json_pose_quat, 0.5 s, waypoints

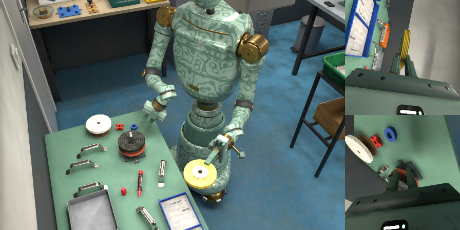R 471 -69 87, 54 -29 -79, -42 72 -55, 21. L 552 347 203, 100 4 0, 0 0 100, 13. Base. Camera 1256 728 1220, -57 -45 -69, -62 79 0
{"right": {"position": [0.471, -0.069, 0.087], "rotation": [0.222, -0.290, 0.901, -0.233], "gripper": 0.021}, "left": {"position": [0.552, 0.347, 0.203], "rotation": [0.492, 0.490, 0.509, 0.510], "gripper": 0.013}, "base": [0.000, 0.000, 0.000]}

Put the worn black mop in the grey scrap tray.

{"right": {"position": [0.479, -0.025, 0.094], "rotation": [0.336, -0.330, 0.766, -0.438]}, "left": {"position": [0.552, 0.347, 0.204], "rotation": [0.493, 0.489, 0.508, 0.511], "gripper": 0.000}}
